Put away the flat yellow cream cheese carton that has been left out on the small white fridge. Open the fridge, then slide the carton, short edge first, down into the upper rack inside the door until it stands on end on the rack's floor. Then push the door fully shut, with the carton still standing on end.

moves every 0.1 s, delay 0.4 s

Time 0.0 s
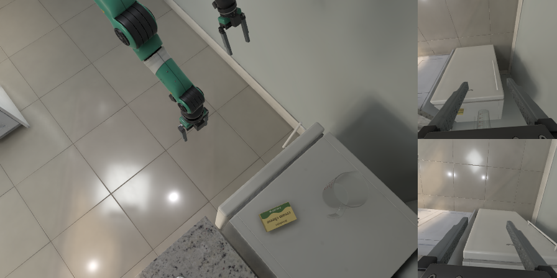C571 R485763346500600500576500565080e453659375 L526762433531588464576500565080e471681496

hold
B500500498
B498500493
B497500485
B495499477
B493499469
B491499462
B489499455
B488499448
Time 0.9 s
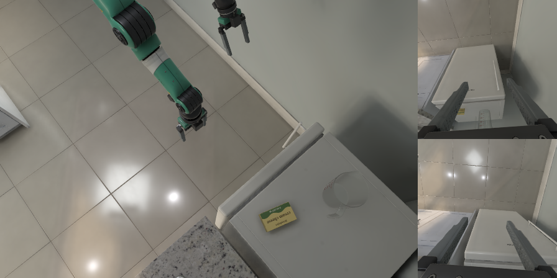C571 R482763346500600500577500563080e450659376 L525763431530588463578500563080e472681496

B487499441
B486499435
B484499430
B483498425
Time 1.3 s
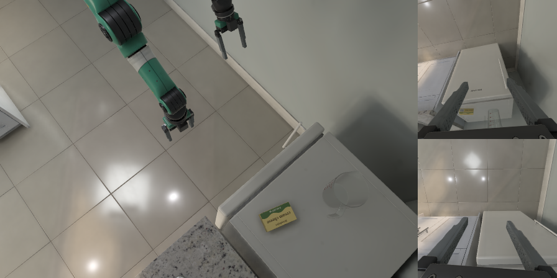C571 R468763345500600500584500554080e438659379 L521762425526588460584500554080e475681496

B482499420
B481499416
B480499414
B480498412
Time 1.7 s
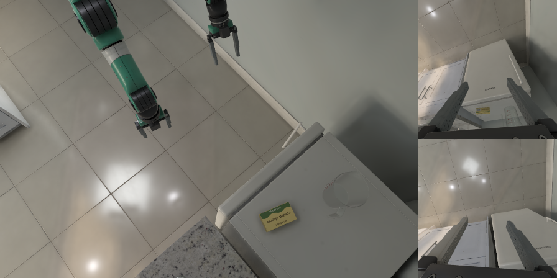C571 R445763348500600500592500538080e422659387 L512762417518588456592500538080e480681494

B480499410
B479499408
B479499407
B479499408
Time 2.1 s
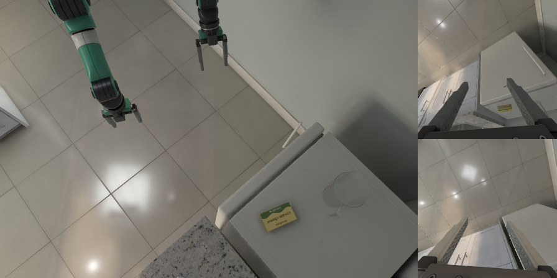C571 R417763357500600500599500516080e403659400 L498763409508588453599500516080e485681492

B480499409
B480499411
B481499413
B481499417
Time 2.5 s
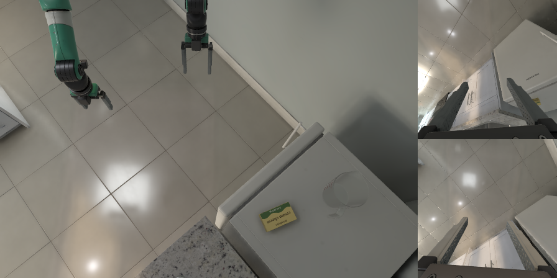C571 R390763374500600500600500490080e388659420 L481763404495588452600500490080e490681487

B482499420
B483498424
B484498429
B485499435
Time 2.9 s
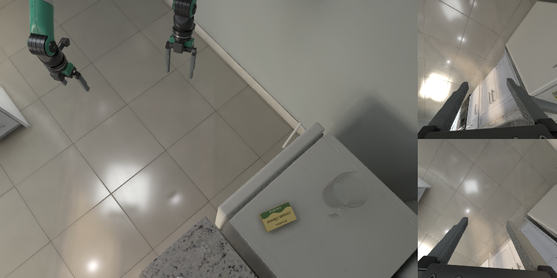C571 R369763396500600500594500466080e378659441 L465763403484588455594500466080e494681482

B486499441
B488499447
B490499454
B492499461
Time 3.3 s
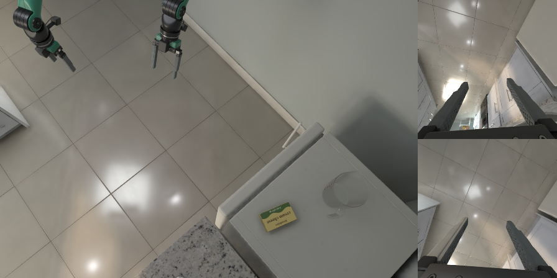C571 R356763418500600500585500448080e374659460 L451763406475588459585500448080e495681477

B493499468
B494499476
B496500484
B498500492
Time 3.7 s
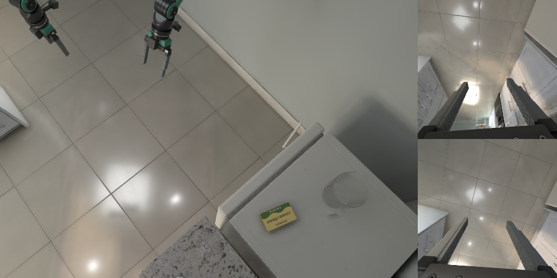C571 R350763435500600500577500436080e373659473 L442763409470588463577500436080e496681473

hold
hold
hold
hold
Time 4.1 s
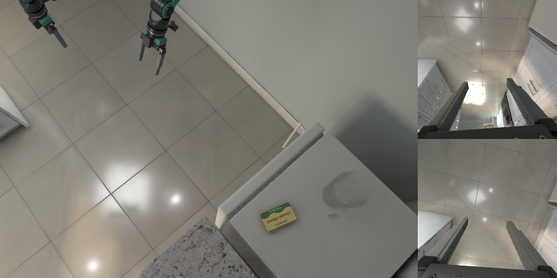C571 R348763443500600500573500432080e374659478 L438763411467588465573500431080e496681472

hold
R500501500 L500501500
R500504500e500504500 L500504500e500504500
R500508500e500508500 L500507500e500508500
R500512500e500512499 L500512500e500513500
R500516500e500516500 L500516500e500517500
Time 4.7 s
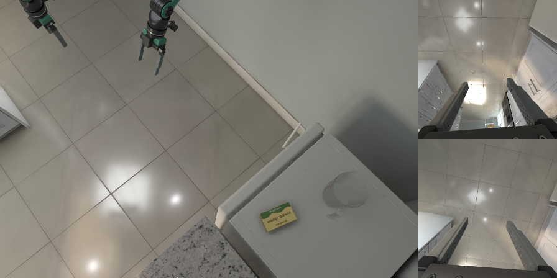C571 R348763443500600500573500431080e374659478 L438763411467588465573500431080e496681472

R500520500e500520500 L500521500e500521500
R500525500e501526501 L500525500e500525500
R500529500e501530502 L500529500e500528500
R500533500e502533503 L500532500e499530499
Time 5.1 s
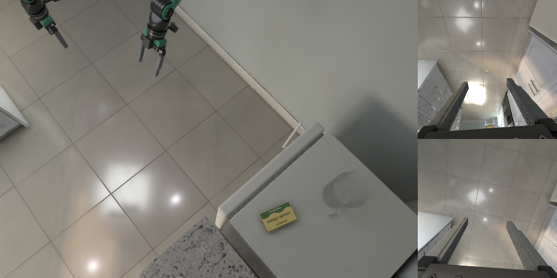C571 R348766443500600500573500431080e374662478 L438766411467588465573500431080e496684472

R500537500e502535503 L500536500e498531498
R500536500e502534502 L500535500e499531498
R499535499e501533501 L500534500e499531499
R499534498e501532501 L500532500e500531500
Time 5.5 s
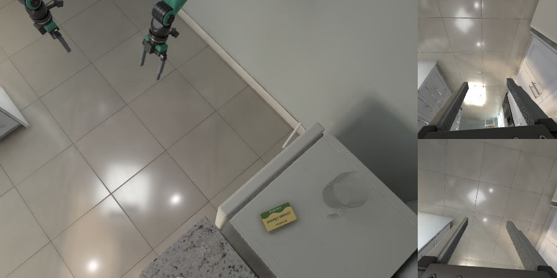C571 R348775443500600500573500431080e374671478 L438774411467588465573500431080e496692472

R499532498e500531500 L500531500e500531500
R499533499e500532501 L500532500e500531500
R499533499e500531500 L500532500e500531500
R499533499e500531500 L500532500e500531500
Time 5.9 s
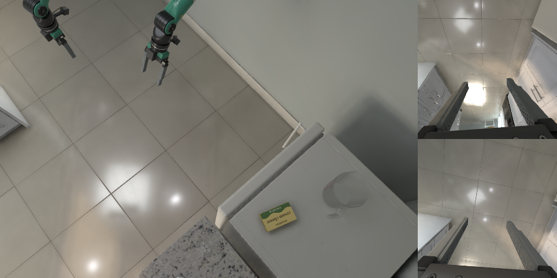C571 R348786443499600499573500431080e374682479 L438785411467588465573500431080e496702472

R499533499e500531500 L500531500e500531500
R499533498e500531500 L500531500e500531500
R499533499e500532501 L500532500e500531500
R499533499e501532501 L500533500e500531500
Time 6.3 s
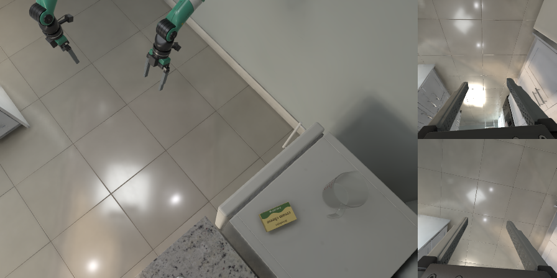C571 R348796443499600499573500431080e374692479 L438795411467588465573500431080e495712472

R499532499e500531500 L500531500e500531500
R499532499e500531500 L500531500e500531500
R499533499e500531500 L500531500e500531500
R500533499e501532501 L500532500e500531500
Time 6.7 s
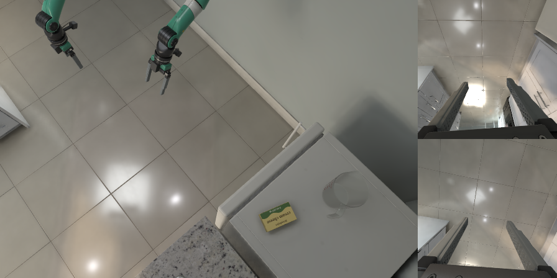C571 R348806443499600499573500431080e374702479 L438805411467588465573500431080e495722472

R500532499e500531500 L500531500e500531500
R499532499e500531500 L500531500e500531500
R499532499e500531500 L500531500e500531500
R499533499e500531500 L500532500e500531500
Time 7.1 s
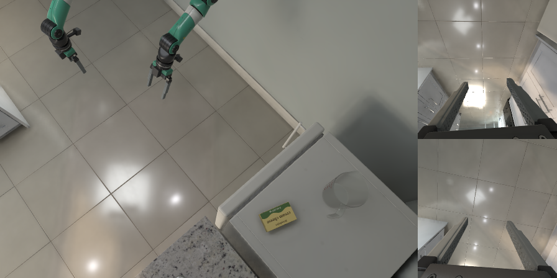C571 R348816443499600499573500431080e374712479 L438815411467588465573500431080e496732472

R499533499e500531500 L500531500e500531500
R500534499e501532501 L500532500e500531500
R499533499e500532500 L500532500e500531500
R500533499e501532501 L500533501e500531500
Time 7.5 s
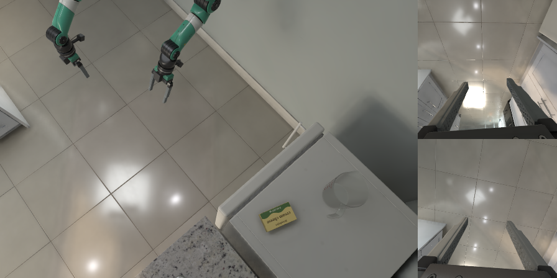C571 R348826443499600499573500431080e374721479 L438825411467588465573500431080e496742472

R499533499e500532500 L500533500e500531500
R499533499e500531500 L500532500e500531500
R499532499e500531500 L500531500e500531500
R499532499e500531500 L500531500e500531500
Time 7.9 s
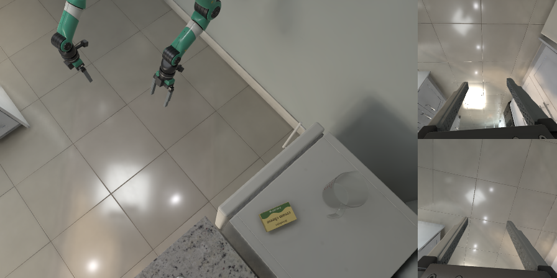C571 R348836443499600499573500431080e374732479 L438835411467588465573500431080e496752472

R499533499e500531500 L500531500e500531500
R499533499e500531500 L500531500e500531500
R500532499e500531500 L500531500e500531500
R499530499e500530500 L500529500e501531501
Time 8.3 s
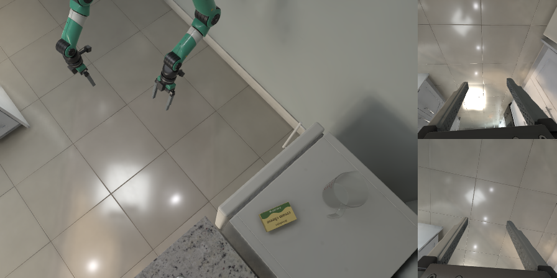C571 R348846443499600499573500431080e374741479 L438845411467588465573500431080e496762472

R500527499e498528498 L500527500e501530502
R499523499e498523497 L500522500e501527502
R500519500e498518497 L500518500e501521501
R500514500e499513499 L500513500e500515501
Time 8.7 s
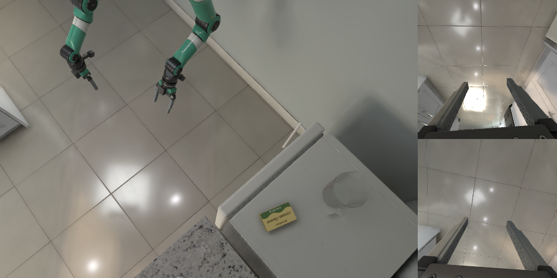C571 R348855443499600499573500431080e374751479 L438855411467588465573500431080e496772472

R500509500e500508500 L500509500e500509500
hold
hold
hold
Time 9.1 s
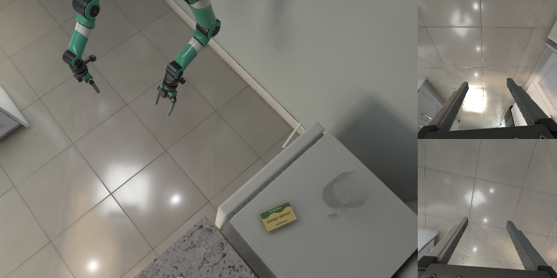C571 R348862443500600500573500431080e374758478 L438861411467588465573500431080e496780472

L508501497498498502500
L518500493495495504500
L537497487489487507500
L554492482484480508500
L566488479481473506500
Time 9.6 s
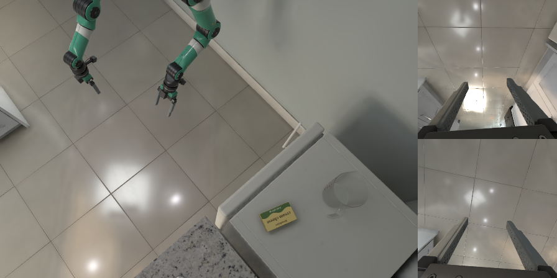C571 R348863443500600500573500431080e373759478 L438862411467588465573500431080e496781472

L571485478481470504500e463487543
L575485477481466501464e451490532
L582484477482462498500e443494519
L589485477484459496500e441498504
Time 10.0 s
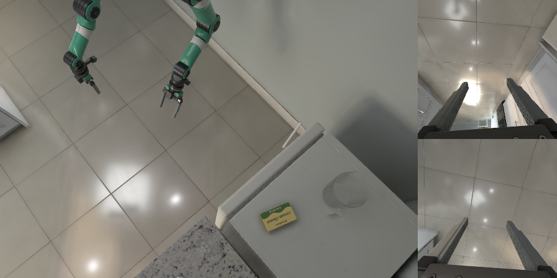C571 R348863443500600500573500431080e374759478 L449861407467581452581499442080e494778484

L593486480486458495500e445502489
Re500500500 L595486481487459495500e452506477
L595487483488461495500e463509468
L594486484489464495500e475511462
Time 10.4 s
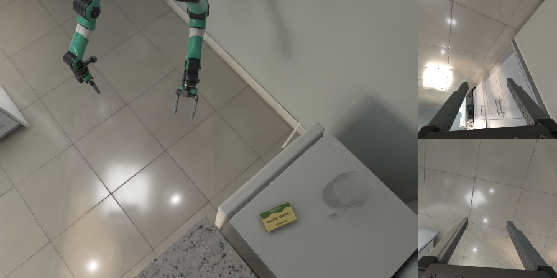C571 R348863443500600500573500431080e373759478 L471856400487568428596492475073e479775492

Re501501501 L593486485489467496500e488513458
L591485486489470496500e499513457
L590484487490472496500e509513457
L589485487491473496500
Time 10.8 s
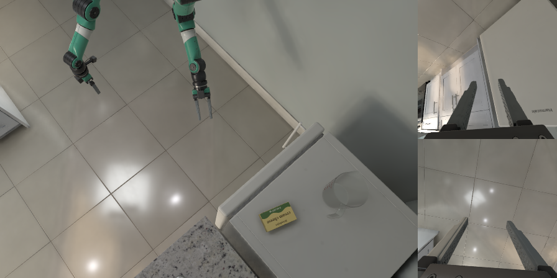C571 R348863443500600500573500431080e373759478 L500852394523558422597487519044e466778484

L589485486492475497500
L588487485494475499500
L587488484496476501500
L585490483498476504500
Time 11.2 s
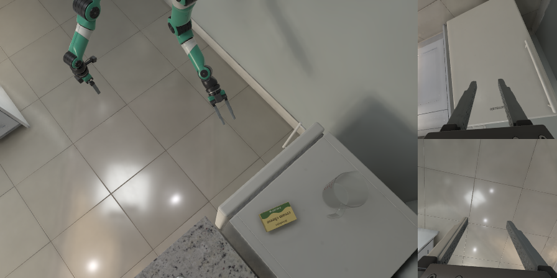C571 R348863443500600500573500431080e373759478 L528847389550548428585487551044e467782471

L583492482501477509500
Re501502501 L581495481503479514500
L578496479504481518500
L568496479503486517500
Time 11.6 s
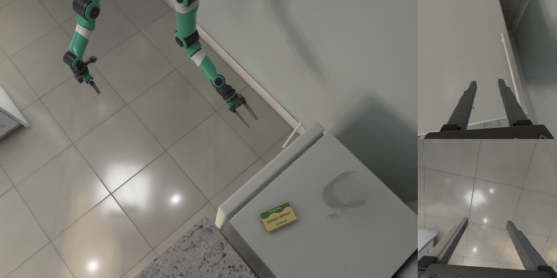C571 R348863443500600500573500431080e373759478 L555843384568541440569491572044e478785457

L557496479502490513500
L544497482501495509500
L533499485
L524499489501499502500
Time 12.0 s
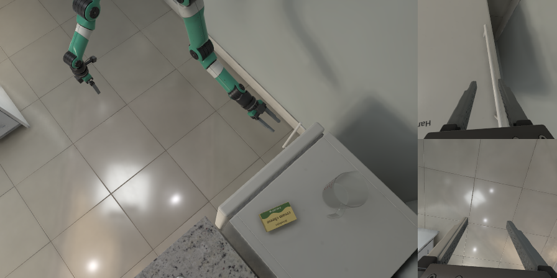C571 R348863443500600500573500431080e373759478 L581841379575551458551497586044e496781441

L515500492
L508500495500500500460
L503500497500500500460
L501500499500500500460
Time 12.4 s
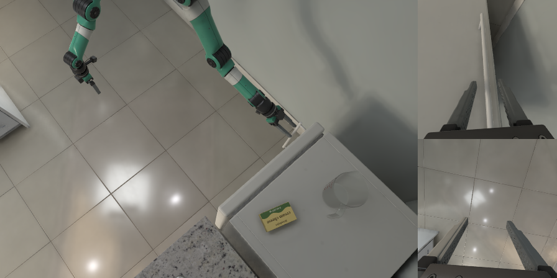C571 R348863443500600500573500431080e373759478 L595840373572559463546500589044e510774430

L500500500500500500470
hold
hold
hold
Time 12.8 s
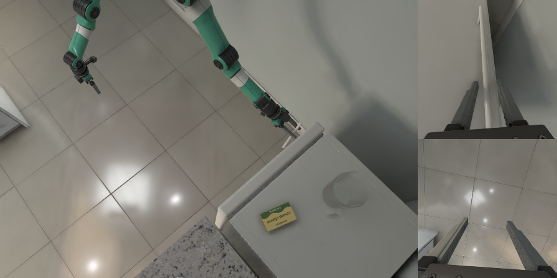C571 R348863443500600500573500431080e373759478 L598840372572559463546500589023e513771428

hold
L499500502
L496500505500499500500
L489500511500498500500
L481500518500497501500
L467500529501495501500
